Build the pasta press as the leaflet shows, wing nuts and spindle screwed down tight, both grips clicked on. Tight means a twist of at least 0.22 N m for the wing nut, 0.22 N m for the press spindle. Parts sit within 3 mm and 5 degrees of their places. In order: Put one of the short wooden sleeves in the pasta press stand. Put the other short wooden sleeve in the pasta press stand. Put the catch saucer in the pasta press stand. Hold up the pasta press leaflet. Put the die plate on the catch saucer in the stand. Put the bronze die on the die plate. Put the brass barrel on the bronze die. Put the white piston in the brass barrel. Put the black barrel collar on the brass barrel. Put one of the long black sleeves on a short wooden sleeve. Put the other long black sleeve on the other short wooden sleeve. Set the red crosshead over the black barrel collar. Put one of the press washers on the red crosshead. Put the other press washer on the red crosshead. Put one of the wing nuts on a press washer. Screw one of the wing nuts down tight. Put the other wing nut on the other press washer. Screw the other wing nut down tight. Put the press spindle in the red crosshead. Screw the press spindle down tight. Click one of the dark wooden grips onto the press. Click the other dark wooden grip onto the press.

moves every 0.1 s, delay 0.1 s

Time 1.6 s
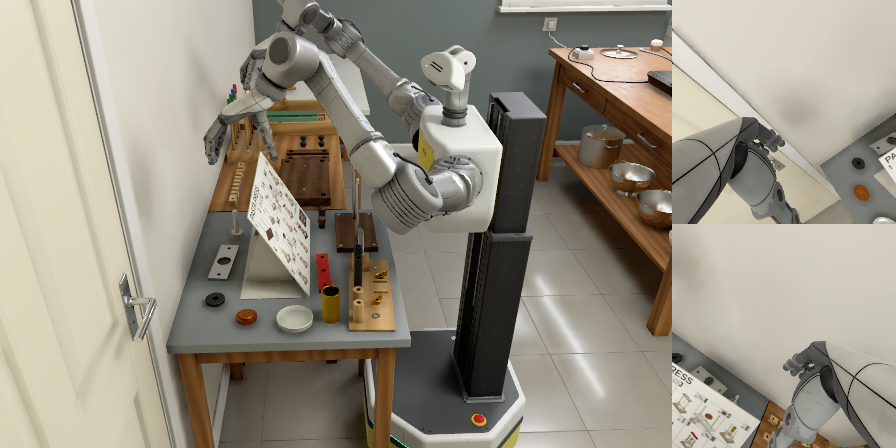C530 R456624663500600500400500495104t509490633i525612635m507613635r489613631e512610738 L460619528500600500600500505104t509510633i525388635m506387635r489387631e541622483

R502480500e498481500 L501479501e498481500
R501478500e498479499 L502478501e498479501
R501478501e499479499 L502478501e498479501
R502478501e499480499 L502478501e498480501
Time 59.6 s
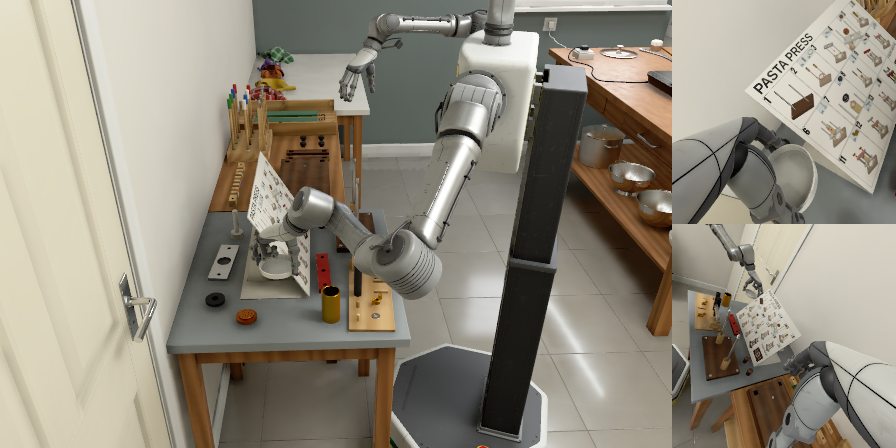C530 R527656735500600500426500433104t509490633i525612635m506613635r489613631e630606754 L470707557499600500591501458089t510500634i525393637m507396635r489455561e540649470

L515461537500497499500t499488501
L518474547500497499500t498488501
L520486553500498500500t498487501
L522494555500498500500t498487501
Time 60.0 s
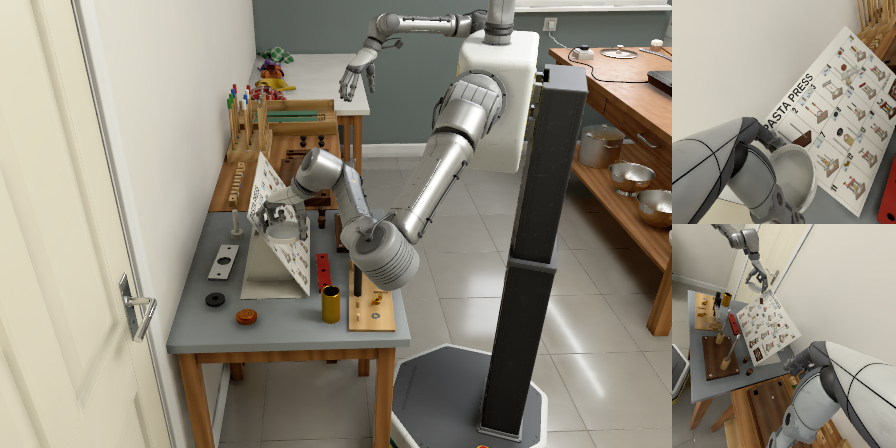C530 R527656735500600500426500433104t509490633i525612635m506613635r489613631e630606754 L475690571500600500593501462089t510500634i525393637m507396635r489453560e529650477

L522498555500497500500t498487501
L522499555500497500500t498487501e476530561
L522499555500498500500t498487501
L522499555500498500500t498487501
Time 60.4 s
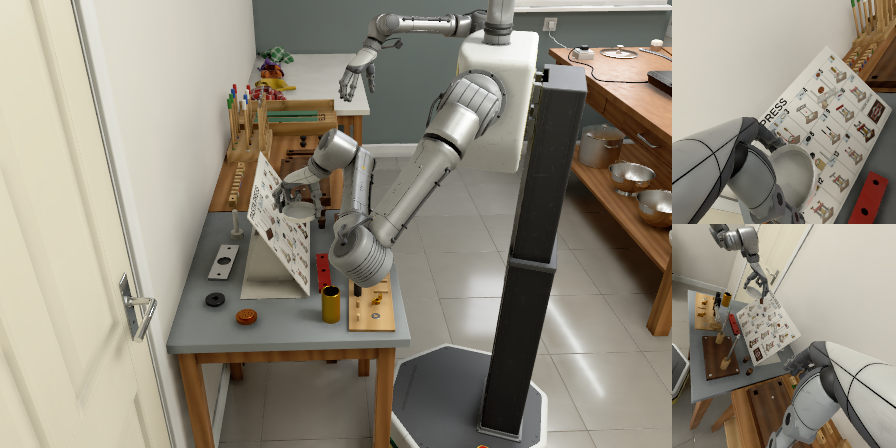C530 R526656735500600500426500433104t509490633i525612635m506613635r489613631e630606754 L484689594499600500594501466089t510500634i525393637m507396635r489453560e519665500

L522499554500498499500t498487501
L522499554500498500500t498487500e491514565
L522499554t498488500e493509563
L522499554t498488500e496506562
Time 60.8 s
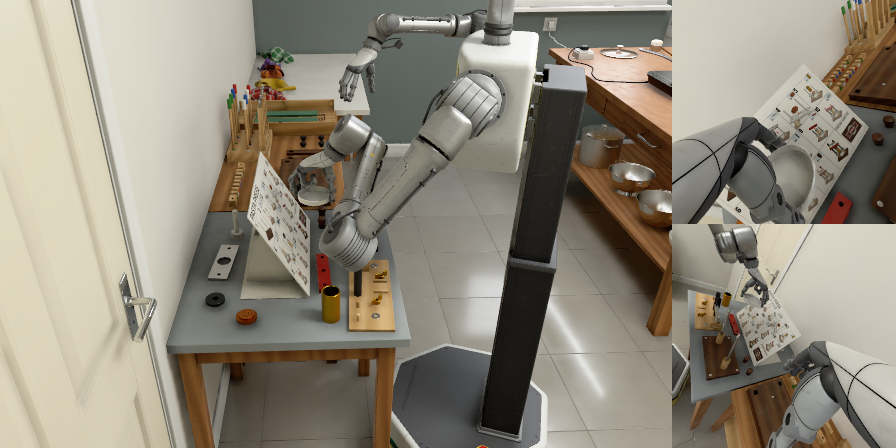C530 R526656735500600500426500433104t509490633i525612635m506613635r489613631e630606754 L492689617499600500595500469089t510500634i525393637m507396635r489453560e514673528

L522500554t498488501e500505560
L522503553t498488501e504503557
L523508551t498488501e508502552
L525518545t497487501e513504542
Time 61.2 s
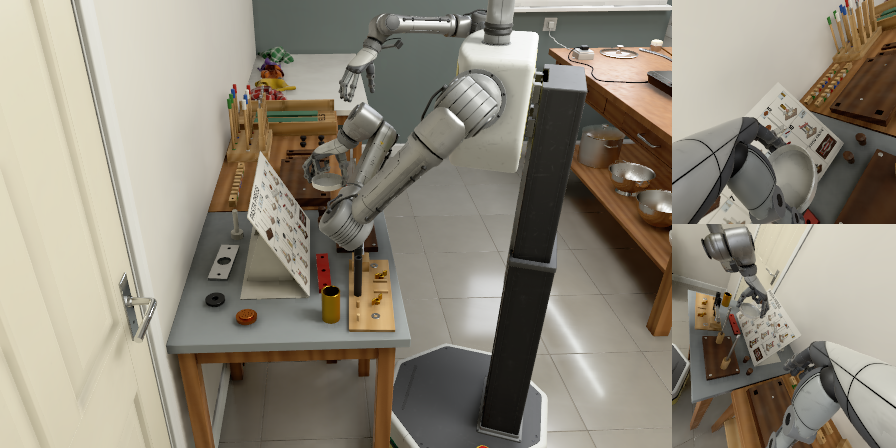C530 R526656735500600500426500433104t509490633i525612635m506613635r489613631e630606754 L501690640499600499595501470089t510500634i525394637m507396635r489453560e514676552

L526530538t497487501e517507531
L524542525t497487501e519511516
L522549514t497487501e520513504
L520554505t497487501e520515496
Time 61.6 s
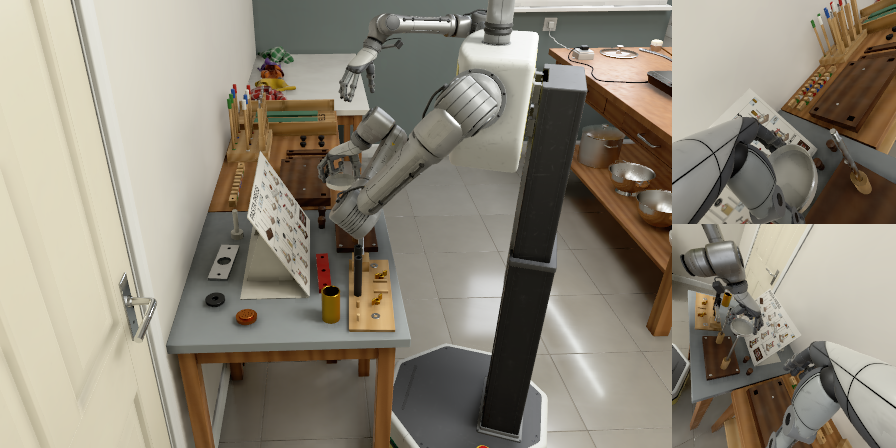C530 R527656735500600500426500433104t509490633i525612635m506613635r489613631e630606754 L511701657499600499595501469089t510500634i525394637m507396635r489453560e520678566

L518556501t497487500e519514493
L517556498t497487500e518513492
L516552498t497488500e517511494
L511541497t497488501e513508496
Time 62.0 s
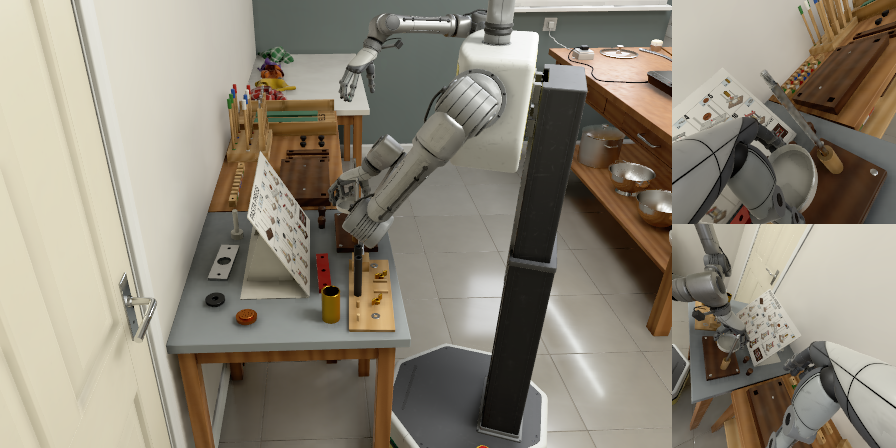C530 R527656735500600500426500433104t509490633i525612635m506613635r489613631e630606754 L519724659499600499595501469089t510500634i525394637m507396635r489453560e528684564

L506528497t497488501e508505498
L502514498t497488501
L501505498t497487501
Lt497487501
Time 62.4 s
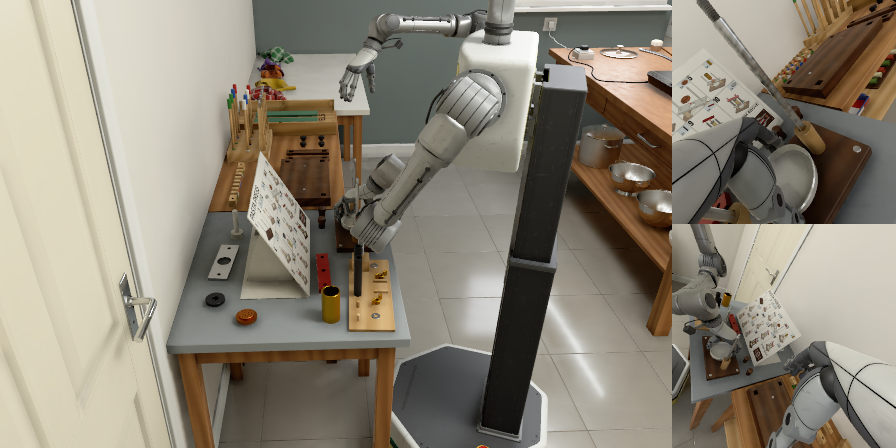C530 R527656735500600500426500433104t509490633i525612635m506613635r489613631e630606754 L522737659499600500595501469089t510500634i525394637m507396635r489453560e532686563

Lt497487501
Lt496487500
L500501497501499500500t496487500
L499504496502499500500t496487500
L500506497t496488501
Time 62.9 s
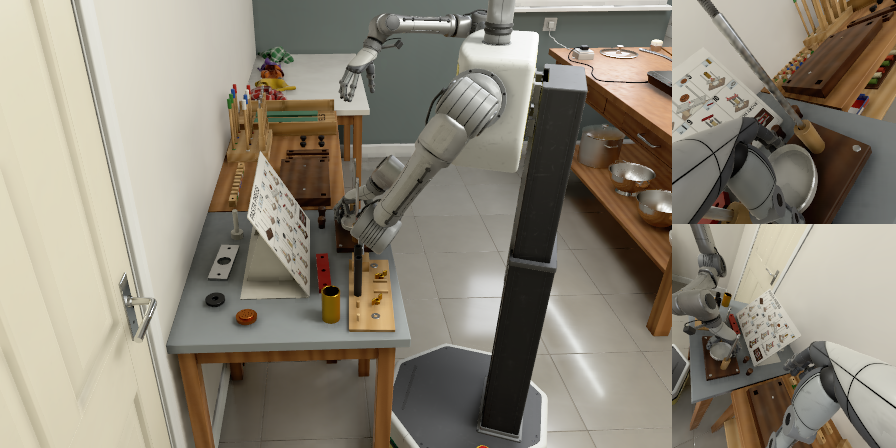C530 R527656735500600500426500433104t509490633i525612635m506613635r489613631e630606754 L522737658499600500595501470089t510500634i525394637m507396635r489453560e532687562

L500505498t496488501
L501503499t496488501
Lt496487501i500501500
Lt496487500
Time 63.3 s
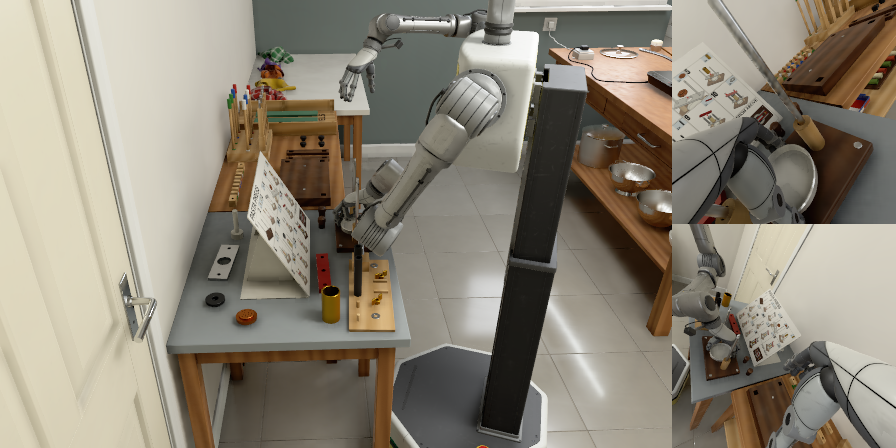C530 R527656735500600500426500433104t509490633i525612635m506613635r489613631e630606754 L522740658499600502595501470089t510501634i525394637m507396635r489453560e533687561

Lt496487500
Lt497491500m500508500
Lt499497500m500503500
Lt500501500i500499500m500499500
hold
Lt500501501i500499500m500499500
Lt500501501
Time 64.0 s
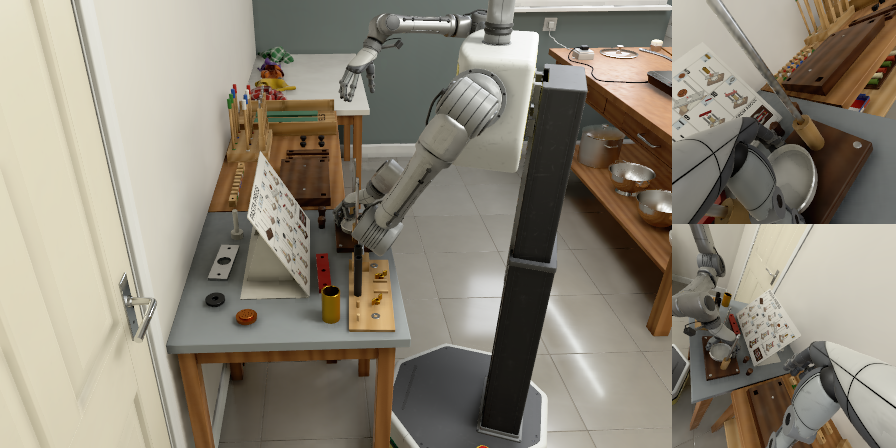C530 R527656735500600500426500433104t509490633i525612635m506613635r489613631e630606754 L522740658499600502595501470092t510502633i525392636m507395635r489453560e533687561

Lt500503500m500497500
Lt499506499i500498499m500494500r500501503
Li500497499r500501506
Li500496499r500501506
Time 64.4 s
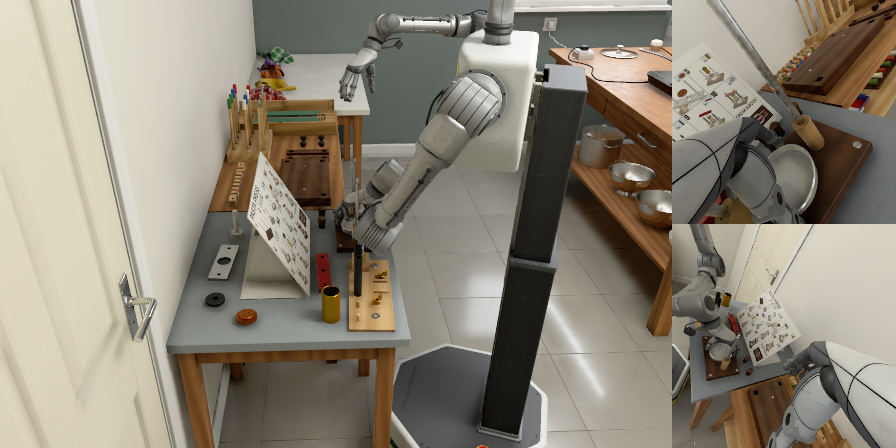C530 R527656735500600500426500433104t509490633i525612635m506613635r489613631e630606754 L522740658499600502595501470097t509505634i525392636m507392635r489454561e533687561

Li500495498r500501506
Li500496499r500502505
Lr500502504
hold
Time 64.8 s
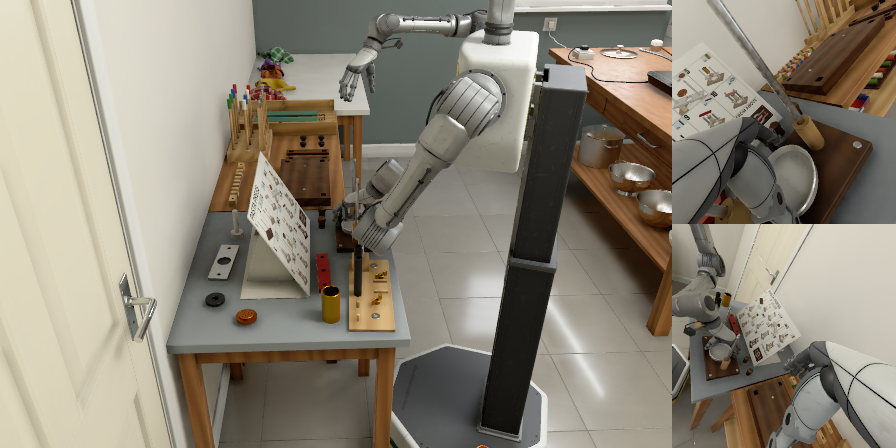C530 R527656735500600500426500433104t509490633i525612635m506613635r489613631e630606754 L522740658499600502595501470104t509509633i525389635m507388635r489455569e533687561

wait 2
Rr500498500 Li500501500
Rr499479500
Ri501500500r499445485
Rr500437458
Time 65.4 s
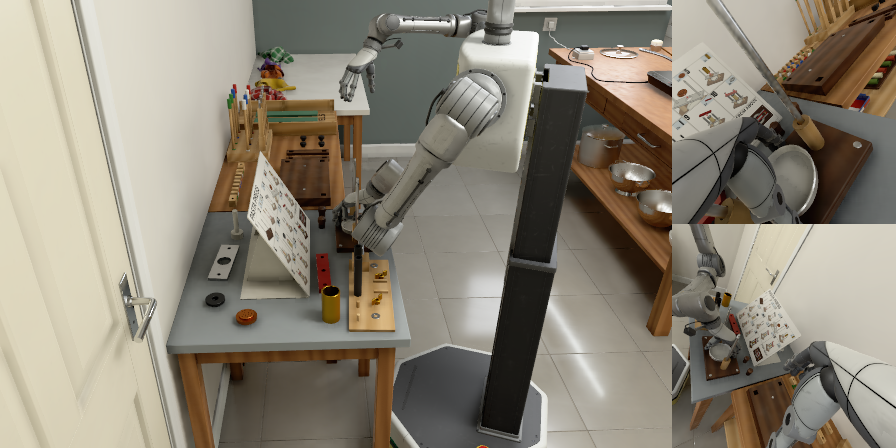C530 R527656735500600500426500433104t509490633i525612635m506613635r488608632e630606754 L522740658499600502595501470104t509509633i525389635m507388635r489457571e533687561

Rr501455444
Rr502483456
hold
hold
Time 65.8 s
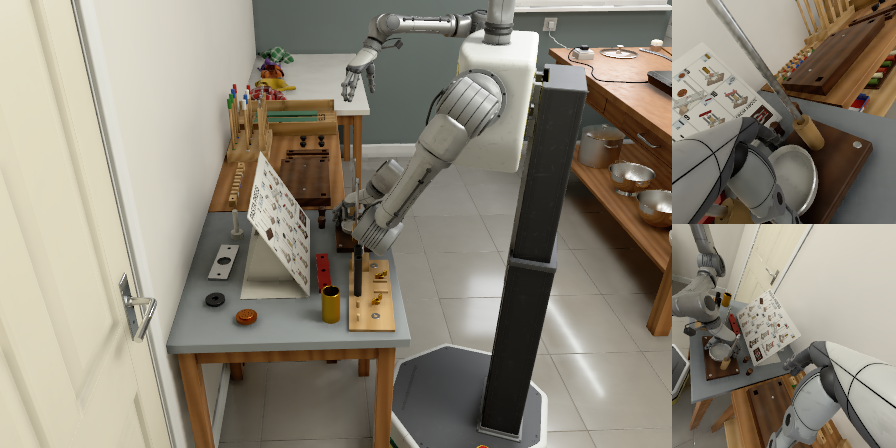C530 R527656735500600500426500433104t509490633i526612635m506613635r489543578e630606754 L522740658499600502595501470104t509509633i525389635m507388635r489457571e533687561

Rr500500498 L500491499
L500481499
L499469501500502500500e490494504
L498460504500504500500e485490507
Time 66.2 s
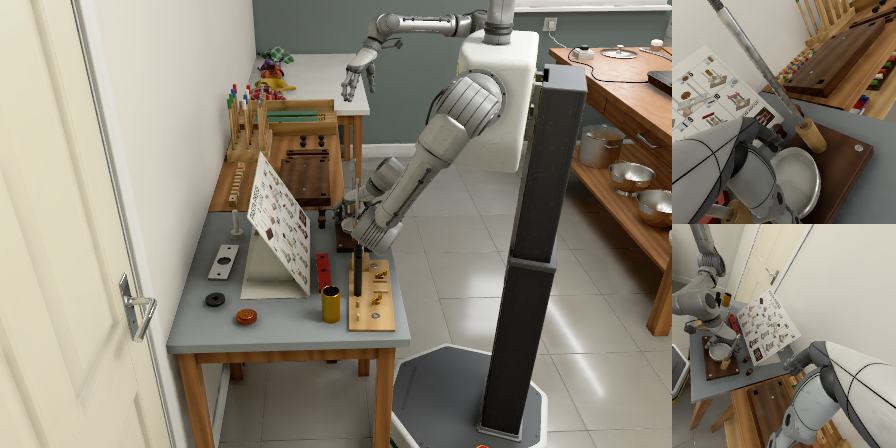C530 R527656735500600500426500433104t509490633i526612635m506613635r489543572e630606754 L522736658499600502595501470104t509509633i525389635m507388635r489457571e533687561

L496451506500507500500e480487509
L495446507500510500500e478484510
L495443507499512500500e476482511
L496442508499513500500e475479512
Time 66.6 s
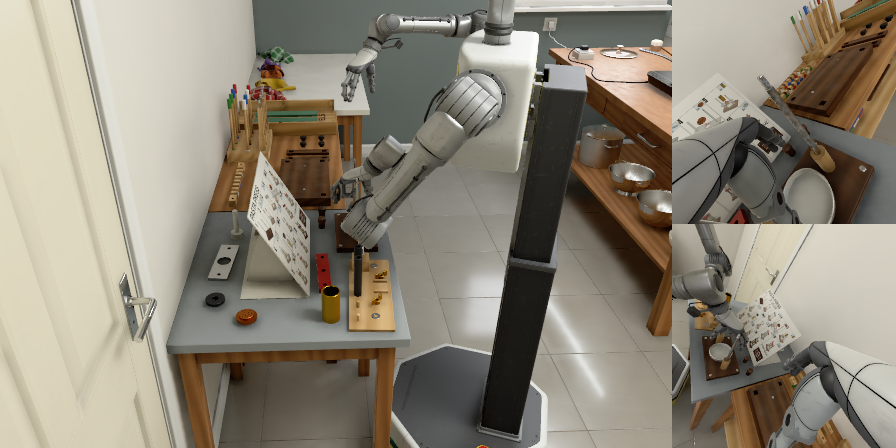C530 R527656735500600500426500433104t509490633i526612635m506613635r489543572e630606754 L520718660499600502592501461104t509509633i525389635m507388635r489457571e525682564

L496443507500514500500e475478513
L496443507500514500500e473474513
L495444507500515500500e462461513
L495443507500515500500e450443512
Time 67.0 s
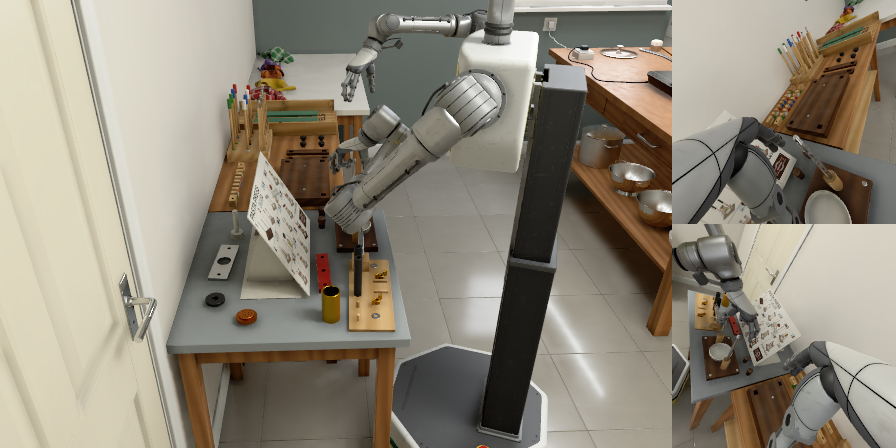C530 R527656735500600500426500433104t509490633i526612635m506613635r489543572e630606754 L518694664500600502583501444104t509509633i525389635m507388635r489457571e515673568

L493443504499515500500e448434507
L492444499499515500500e459442502
L489447489500515499500e470457488
L485454476500515499500
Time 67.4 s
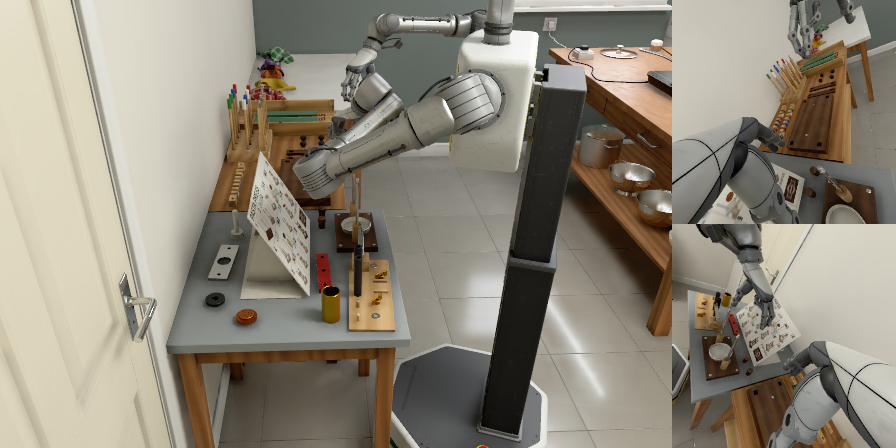C530 R526656735500600500426500433104t509490633i526612635m506613635r489543572e630606754 L515671666499600501569501427104t509509633i525389635m507388635r489457571e496650571

L481466462500515499500
L479480452500515500500
L479491447500515500500e495498436
L479497445499514500500e501501433
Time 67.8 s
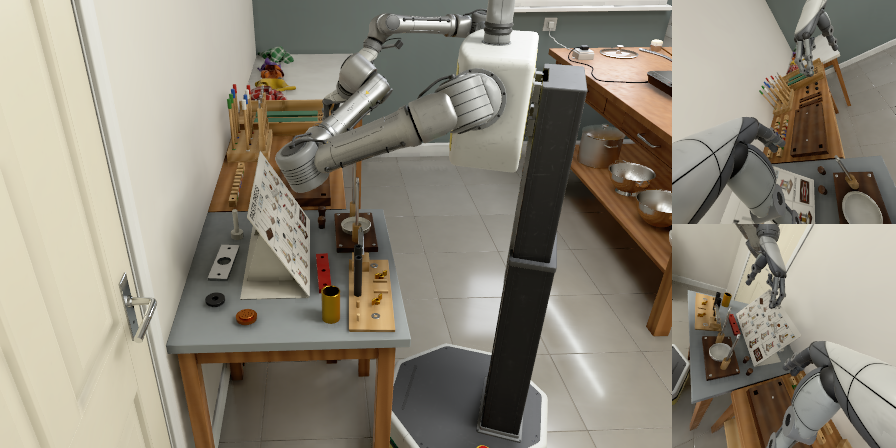C530 R527656735500600500426500433104t509490633i526612635m506613635r489543572e631606754 L508657653500600501551501414104t509509633i525389635m507388635r489457571e488640554

L480500445499514499500
L480500446499513499500
L480500446500512500500
L479500446500511500500
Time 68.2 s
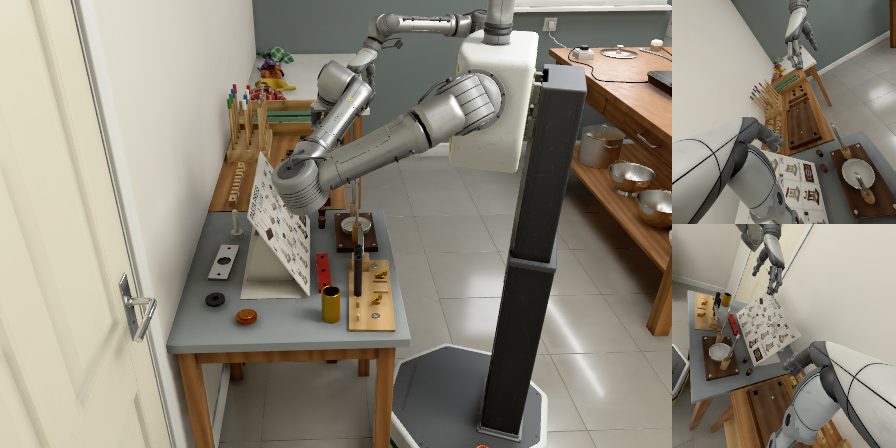C530 R526656735500600500426500433104t509490633i526612635m506613635r489543572e631606754 L499656631500600500533500406104t509509633i525389635m507388635r489457571e489639526

L480500445500508499500
L481500449499504499500
L488499467
hold
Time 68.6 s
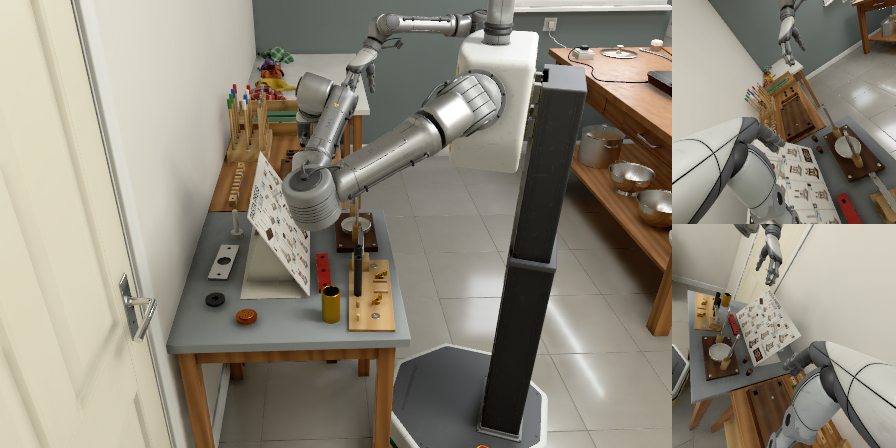C530 R526656735500600500426500433104t509490633i526612635m506613635r489543572e631606754 L491656609500600501521501402104t509509633i525389635m507388635r489457571e498631499

L500500499
hold
hold
hold
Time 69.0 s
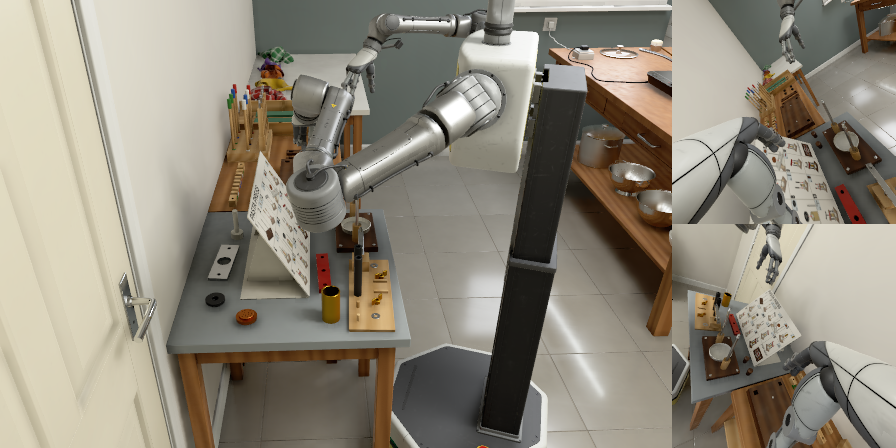C530 R526656735500600500426500433104t509490633i526612635m506613635r489543572e630606754 L490656606500600500521500402104t509509633i525389635m507388635r489457571e499630496

R501498497
R501498497
hold
hold
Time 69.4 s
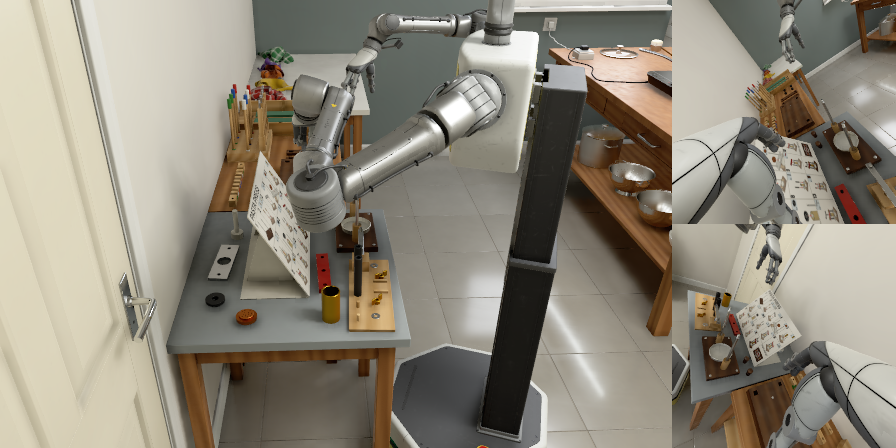C530 R526656735500600500426500433104t509490633i526612635m506613635r489543572e630606754 L490656606500600500521500402104t509509633i525389635m507388635r489457571e499630496

L492499478
L484499456
L480499443
L480499443
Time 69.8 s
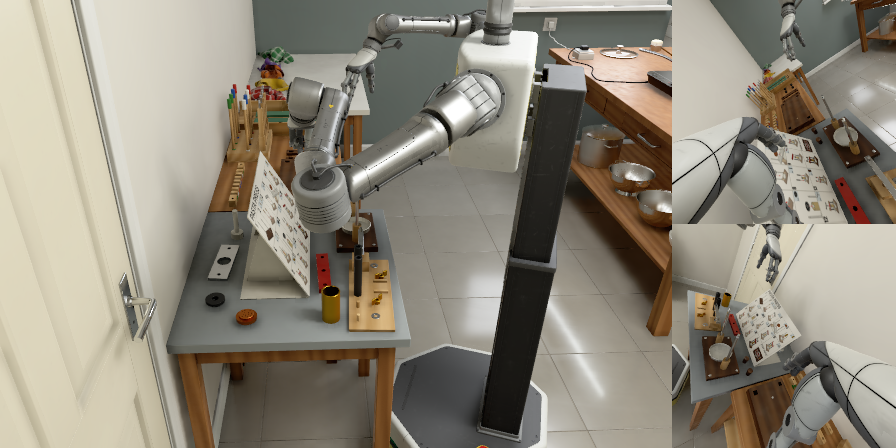C530 R526656735500600499426500433104t509490633i526612635m506613635r489543572e630606754 L486656598500600500521499402104t509509633i525389635m507388635r489457571e504626488

L480500445
L480500447500500500500
L480499447
L480499447
